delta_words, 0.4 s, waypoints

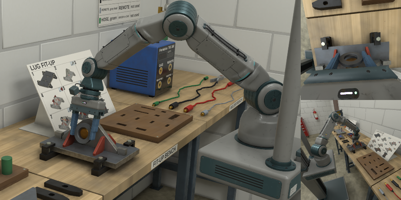R -190 608 1589, -13 96 -24, -89 0 46, 69. Base. Camera 1524, 2 29 96, 100 -6 0

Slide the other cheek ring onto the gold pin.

R right 2 down 3 away 5 tipaway 3 tipright 1 close 10 B500500500
